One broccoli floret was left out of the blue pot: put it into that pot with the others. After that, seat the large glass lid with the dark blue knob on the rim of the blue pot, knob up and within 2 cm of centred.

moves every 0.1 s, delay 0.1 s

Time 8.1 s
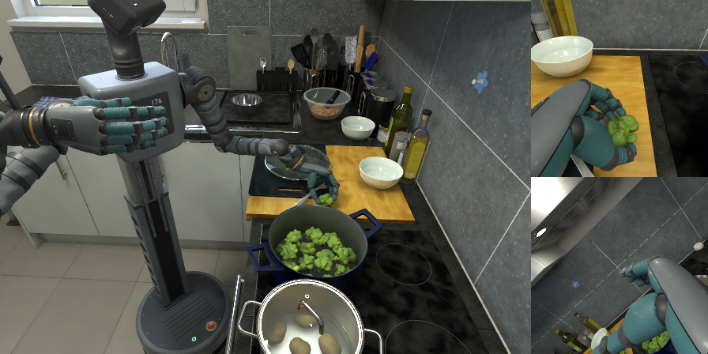C536 R448557378569512571572490431096t515488623i521606624m504606625r487607622l472604602e357608369 L551668452525579444404510473039t515482624i521428625m504428625r488434622l472410609e463650513

hold
L499499502
hold
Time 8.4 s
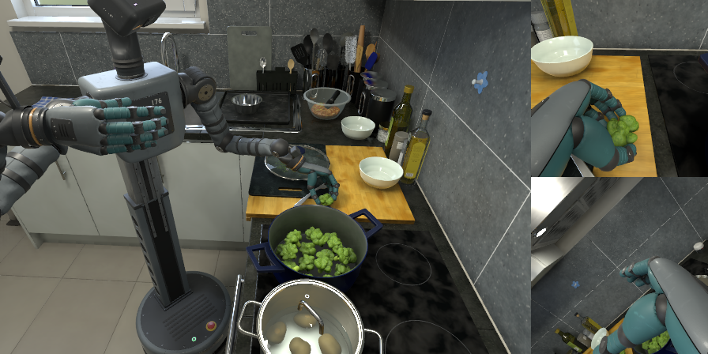C536 R448557378569512571572490431096t515488623i521606624m504606625r487607622l472604602e357608369 L551668452524579444404510473039t515482624i521428625m504428625r488434622l472410609e463650513

hold
hold
L499491500
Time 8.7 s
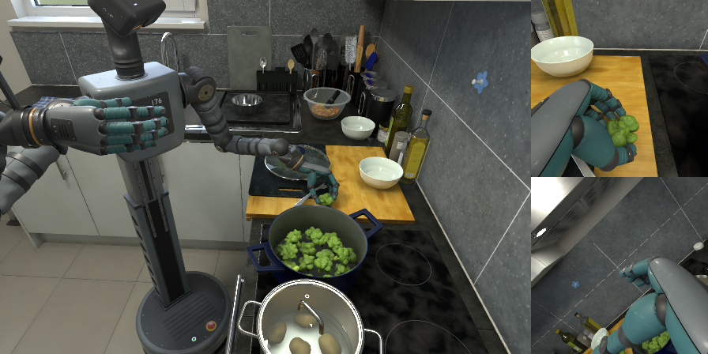C536 R448557378569512571572490431096t515488623i521606624m504606625r487607622l472604602e357608369 L550668452524579444404510473039t515482624i521428625m504428625r488434622l472410609e463650514

L498480499500501500500
L498467497500502500500
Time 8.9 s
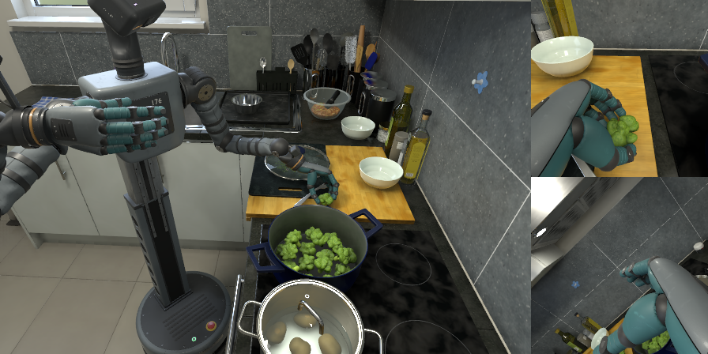C536 R448557378569512571572490431096t515488623i521606624m504606625r487607622l472604602e357608369 L550667452524579444404510473039t515482624i521428625m504428625r488434622l472410609e464650514

L497458495500502501500
L497451494500502501500
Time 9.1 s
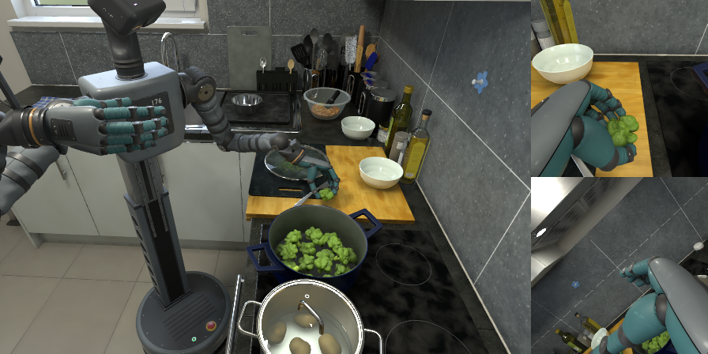C536 R448557378569512571572490431096t515488623i521606624m504606625r487607622l472604602e357608369 L550660452524579444404510474039t515482624i521428625m504428625r488434622l472410609e466649514

L496448492500503501500e534488493
L494453483500505501500e537486489
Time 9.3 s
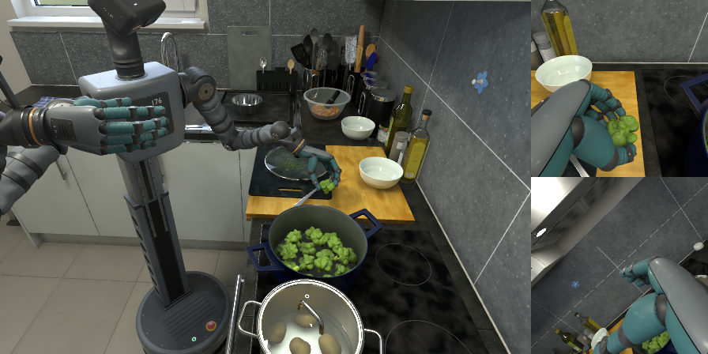C536 R448557378569512571572490431096t515488623i521606624m504606625r487607622l472604602e357608369 L549649450522579444404510475039t515482624i521428625m504428625r488434622l472410609e472647513

L491463473500508502500
L486480464500512504500
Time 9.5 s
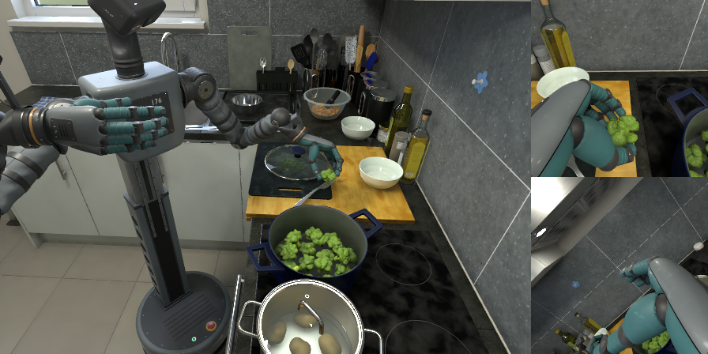C536 R448557378569512571572490431096t515488623i521606624m504606625r487607622l472604602e357608369 L548637445519580443402509480039t515482624i521428625m504428625r488434622l472410609e484643508

L481494458500515505500
L478500458500514504500
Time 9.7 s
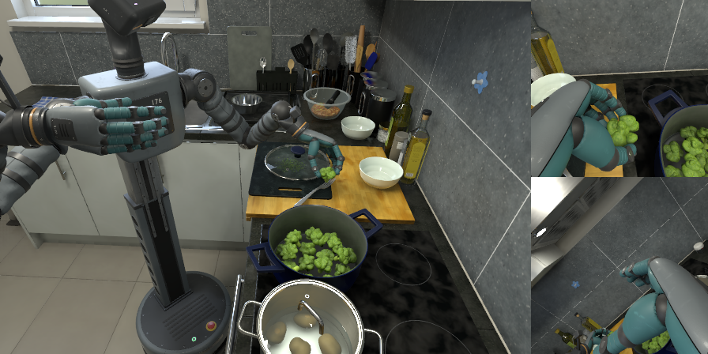C536 R448557378569511571572490431096t515488623i521606624m504606625r487607622l472604602e357608369 L545634439513580442401506487039t515482624i521428625m504428625r488434622l472410609e486642506

L479501463500511503500
L483501473500509502500
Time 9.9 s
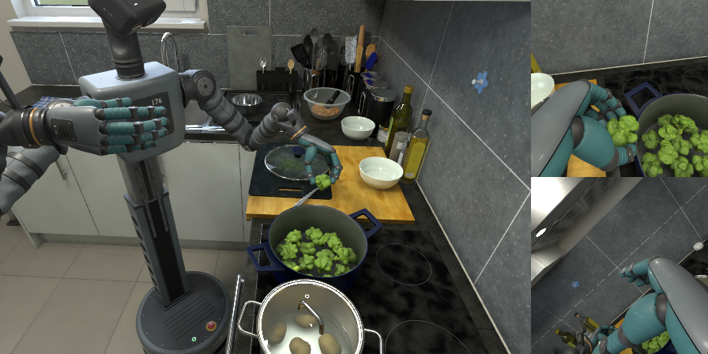C536 R448557378569512571572490431096t515488623i521606624m504606625r487607622l472604602e357608369 L539634427502581441400502500039t515482624i521428625m504428625r488434622l472410609e489642499

L489500483500507502500
L494500493
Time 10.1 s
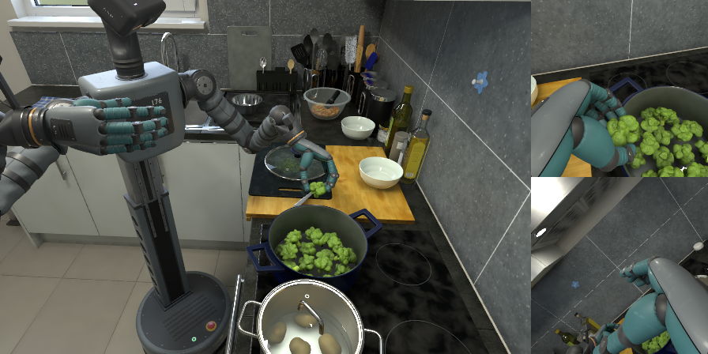C536 R447557378569511571572490431096t515488623i521606624m504606625r487607622l472604602e357608369 L536634423498581442400501505039t515482624i521428625m504428625r488434622l472410609e490641497

L498499499
hold
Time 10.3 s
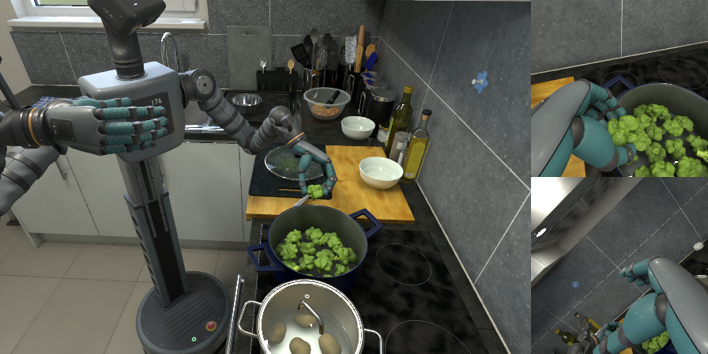C536 R447557378569511571572490431096t515488623i521606624m504606625r487607622l472604602e357608369 L535634420495581442400500508039t515482624i521428625m504428625r488434622l472410609e490641496

hold
L499502493
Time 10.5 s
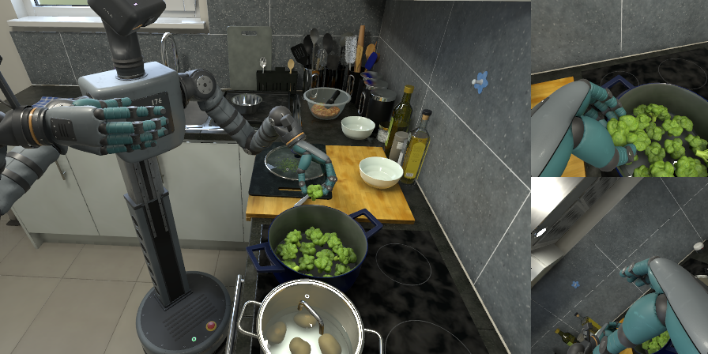C536 R447557378569512571572490431096t515488623i521606624m504606625r487607622l472604602e357608369 L535634420495581442400500508039t515482624i521428625m504428625r488434622l472410609e490641496

L498504483501500499500t502485498m500505499
L496505472503500499500
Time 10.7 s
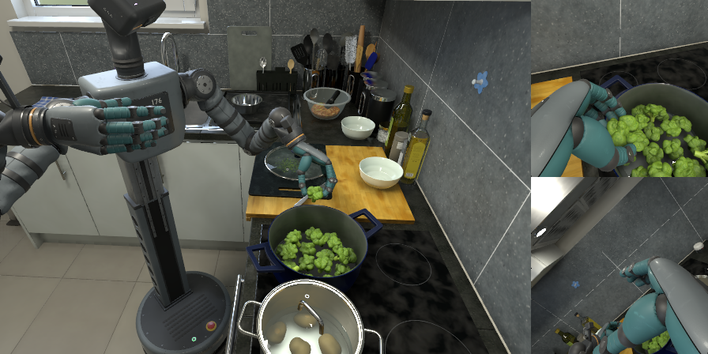C536 R447557378569512571572490431096t515488623i521606624m504606625r487607622l472604602e357608369 L534635418495581442400500508039t515482624i521428625m504428625r488434622l472410609e490641495

L494507464504500500500
L494510459504500500500
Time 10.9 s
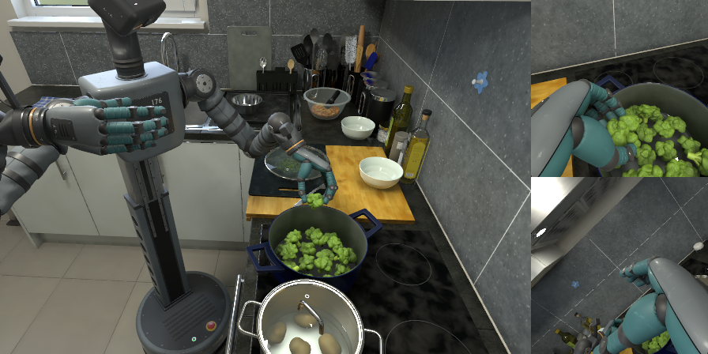C536 R448557378569512571572490431096t515488623i521606624m504606625r487607622l472604602e357608369 L534636411496583444400500508039t515482624i521428625m504428625r488434622l472410609e491641490

L494514459504500499500
L495519466503500499500
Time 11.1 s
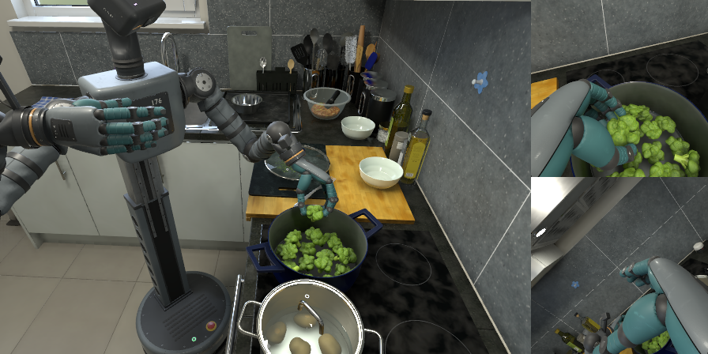C536 R448557378569511571572490431096t515488623i521606624m504606625r487607622l472604602e357608369 L532640399496585448400500508039t515482624i521428625m504428625r488434622l472410609e491640479

L496524475502500500500
L497529485501500500500
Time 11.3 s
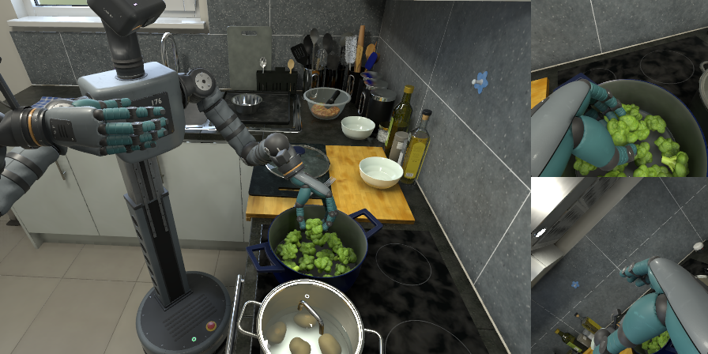C536 R447557378569511571572490431096t515488623i521606624m504606625r487607622l472604602e356608369 L531644394496586449400500508039t515482624i521428625m504428625r488434622l472410609e490640476

L499531494
L500527499e495505505
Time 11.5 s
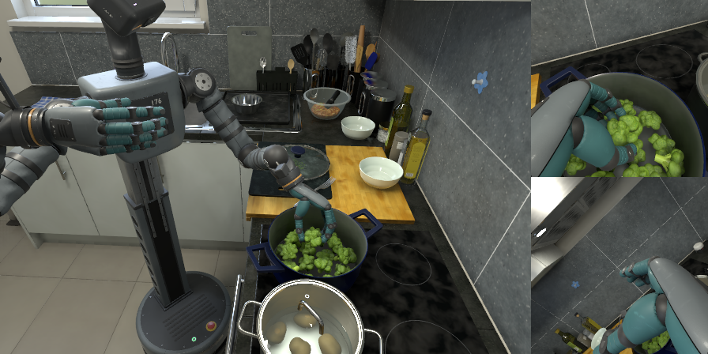C536 R447557378569511571572490431096t515488623i521606624m504606625r487607622l472604602e356608369 L531651391496586450400500508039t515482624i521428625m504428625r488434622l472410609e488641474

L500521500
L500517501
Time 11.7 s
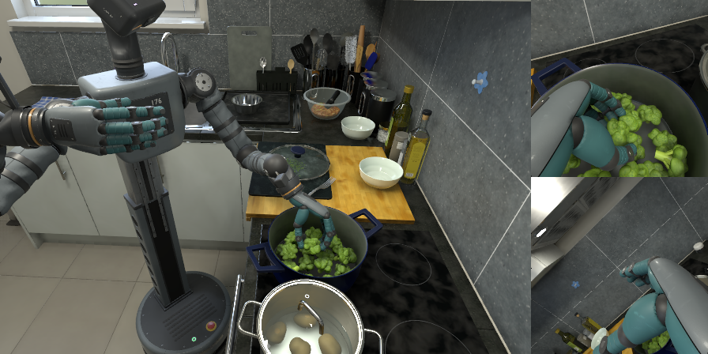C536 R447557378569511571572490431096t515488623i521606624m504606625r487607622l472604602e356608369 L531656391496586450400500508039t515482624i521428625m504428625r488434622l472410609e487642476

L499514501t501489498i500507498m500504499
L499509502t500496500i500503500m500501500
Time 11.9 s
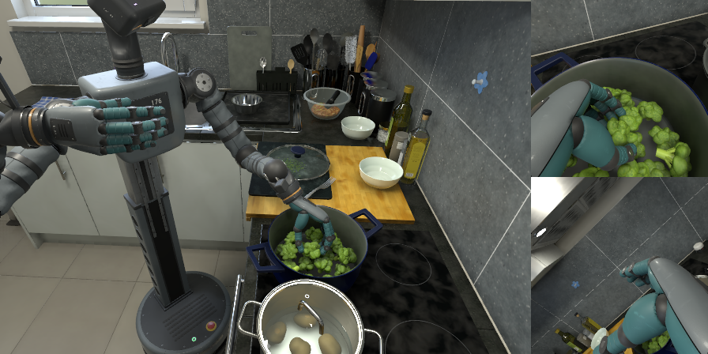C536 R447557378569512571572490431096t515488623i521606624m504606625r487607622l472604602e356608369 L531660391496586450400500508038t516481624i521428625m504429625r488434622l472410609e485643477

L500504502t500501500i500499500m500499500r500499500
Lt500502500i500499500m500498500r500498500l500499499
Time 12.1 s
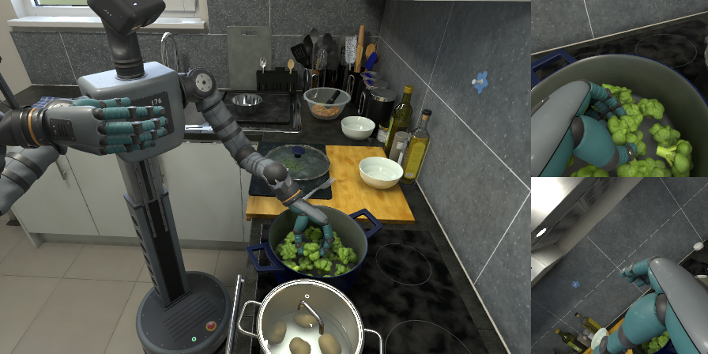C536 R447557378569511571572490431096t515488623i521606624m504606625r487607622l472604602e356608369 L531661391496586449400501508039t516482624i521427625m504429625r488434622l472410609e485644477

Lt500503500i500498500m500497500r500497500l500497499
Lt500503500i500498500m500497500r500497500
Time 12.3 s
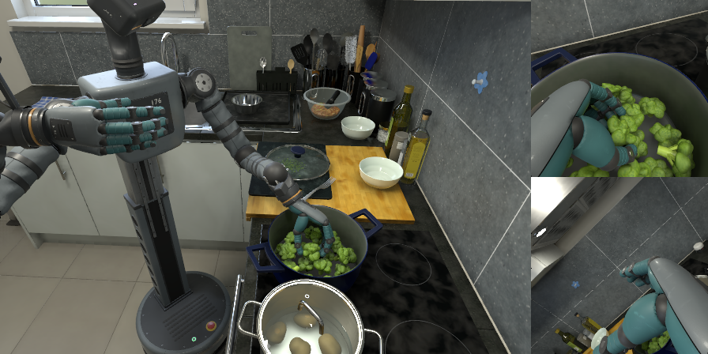C536 R447557378569511571572490431096t515488623i521606624m504606625r487607622l472604602e357608369 L531662391496586450400500508042t516483624i521426625m504427625r488433622l473410609e485644477

Lt500506500i500494500m500493500r500493500l500494498
Lt500508500i500491500m500491500r500487500l500494498
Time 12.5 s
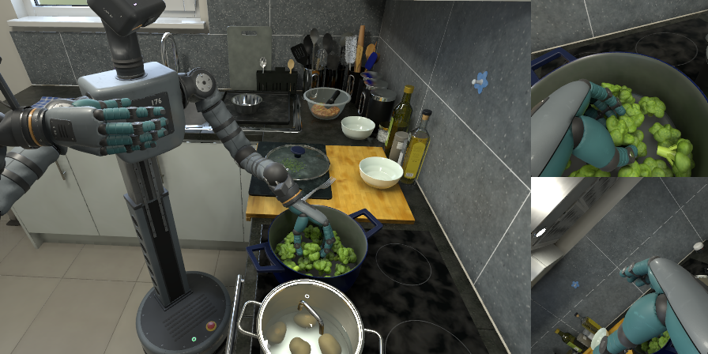C536 R447557378569511571572490431096t515488623i521606624m504606625r487607622l472604602e357608369 L531662391496586450400500508045t516485625i521425625m504425625r488430622l473409608e485644477

L500499501t499506500r500487500l500493497
Lr500491500l499492496
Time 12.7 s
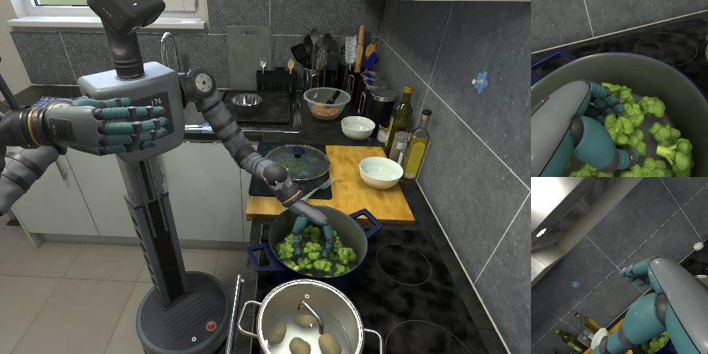C536 R447557378569511571572490431096t515488623i521606624m504606625r487607622l472604602e357608369 L531661391496586450400500508056t516490625i521418626m504419625r488422622l473406607e485644477

Lr500495500l499491495
Lt500499500l498493496
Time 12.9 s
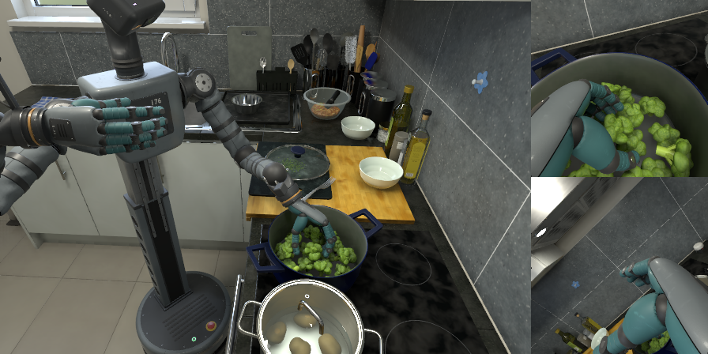C536 R447557378569511571572490431096t515488623i521606624m504606625r487607622l472604602e356608369 L531661391496586450400500508060t515491625i521416625m504417625r488417622l473402606e485644477

Lt500499500r499498500l498493496
hold
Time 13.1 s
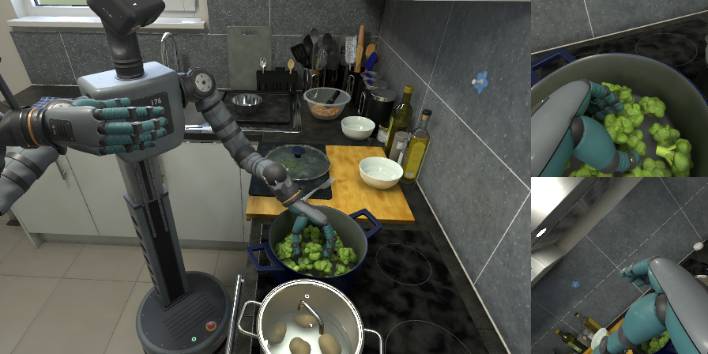C536 R447557378569511571572490431096t515488623i521606624m504606625r487607622l472604602e357608369 L531661391496586450400501508060t515491625i521416625m504417625r488416622l473401605e485644477

Lt500499500
hold
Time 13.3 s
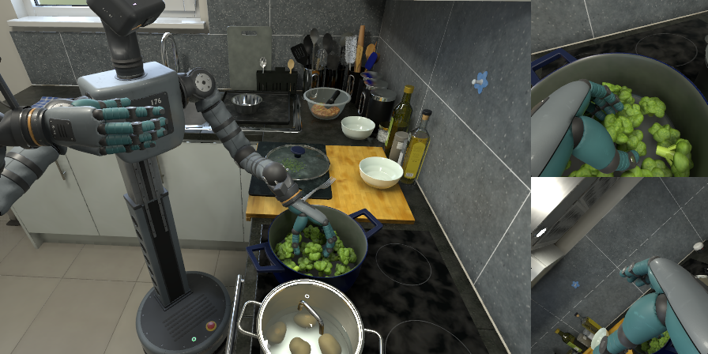C536 R447557378569511571572490431096t515488623i521606624m504606625r487607622l472604602e357608369 L531661391497586450400501508059t515491625i521416625m504417625r487415621l473399604e485644477

Ll498496498
hold
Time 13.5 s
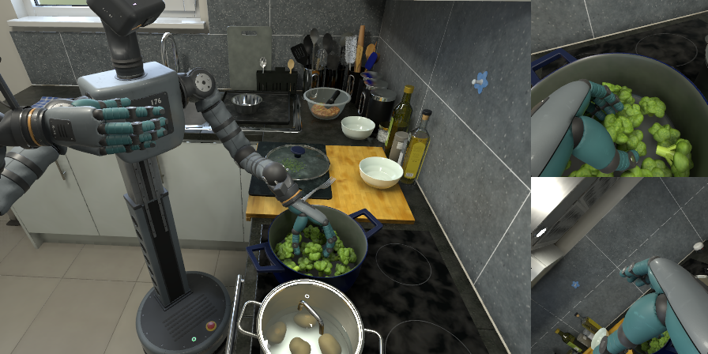C536 R447557378569511571572490431096t515488623i521606624m504606625r487607622l472604602e357608369 L531661391497586450400501508059t515490625i521416625m504417625r487415621l473399604e485644477

hold
L501493502t500503500i500497500m500497500r500498500l498496498
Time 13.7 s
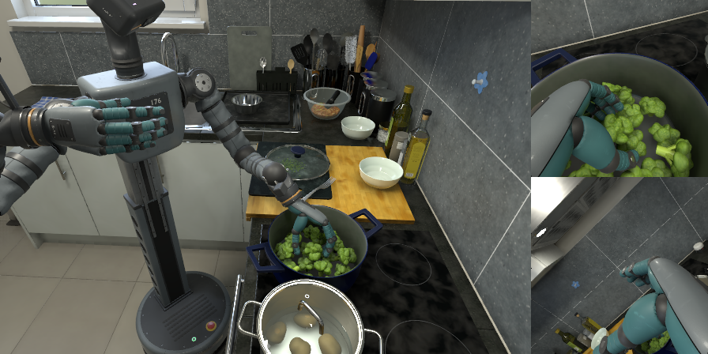C536 R447557378569511571572490431096t515488623i521606624m504606625r487607622l472604602e357608369 L531661391497586450400501508059t515490625i521416625m504417625r487415621l472397603e485644477

L501483502m500496500
L500470501t500508500i500492500m500491500r500492500l500498499
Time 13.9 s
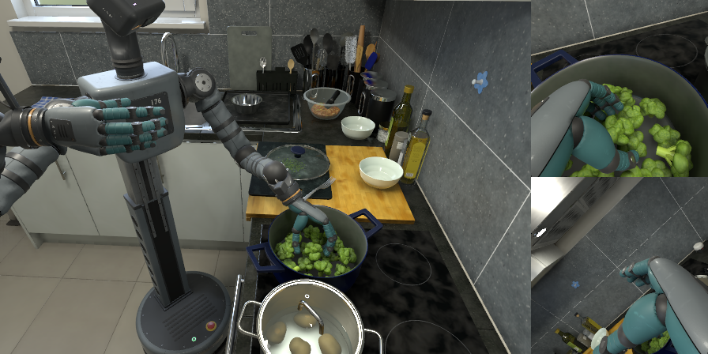C536 R447557378569511571572490431096t515488623i521606624m504606625r487607622l472604602e357608369 L531659391497586450400500508061t515491625i521415625m504415625r487414622l471395602e485643477

L499461502t500513500i500488500m500487500r500488500l501500500
L501453505l501501501
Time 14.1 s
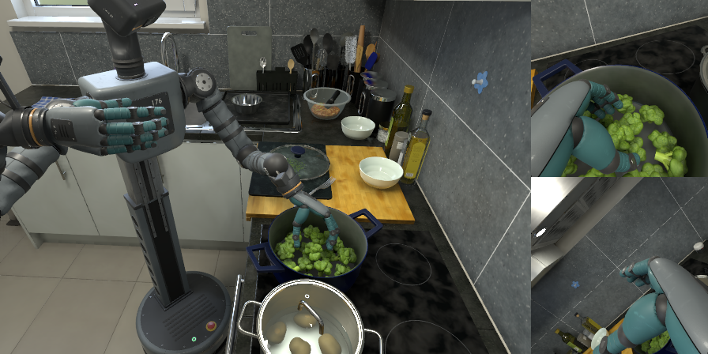C536 R448557378569511571572490431096t515488623i521606624m504606625r487607622l472604602e357608369 L531650391496586450400500508076t515498625i521407626m503407625r487407622l471394601e488641474

L503452511500500500500
L509462525500497500500e516488503
